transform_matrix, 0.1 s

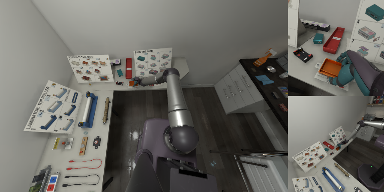R 609 381 850, -9 48 -87, 98 19 0, 37, tips 14 11 124, 15 81 126, 6 45 63, -10 43 56, -22 42 51. Base. Camera 6 165 1771, 44 7 -89, 16 -99 0
matrix: -0.168 0.982 -0.090 0.609 0.855 0.191 0.482 0.381 0.490 0.004 -0.871 0.850; gripper: 0.037; thumb: 0.014 0.011 0.124; index: 0.015 0.081 0.126; middle: 0.006 0.045 0.063; ring: -0.010 0.043 0.056; little: -0.022 0.042 0.051
base: 0.000 0.000 0.000

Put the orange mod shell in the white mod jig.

matrix: -0.168 0.982 -0.091 0.609 0.854 0.191 0.484 0.381 0.492 0.003 -0.870 0.848; gripper: 0.022; thumb: 0.015 0.025 0.123; index: 0.016 0.067 0.124; ring: -0.011 0.043 0.056
